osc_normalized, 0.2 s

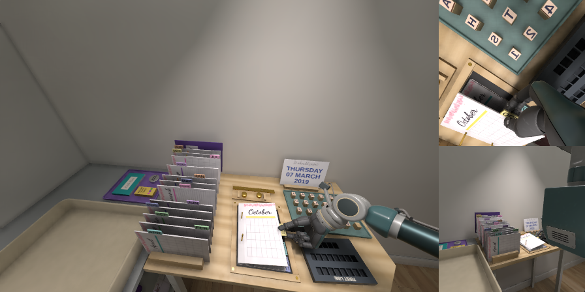R 412 -226 52, 12 92 -38, -10 -37 -92, 1, tips 14 39 125, 25 54 126, 7 56 126, -10 43 55, -22 42 50. Base. Camera 141 -5 581, 84 0 -55, 0 -100 0

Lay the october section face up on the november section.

[0.000, 0.000, 0.000, 0.000, 0.000, 0.000, 0.91, -0.002, -0.019, 0.002, 0.000, 0.012, 0.001, 0.005, 0.012, 0.000, 0.000, 0.000, 0.000, 0.000, 0.000, 0.000, 0.000, 0.000, 0.000]
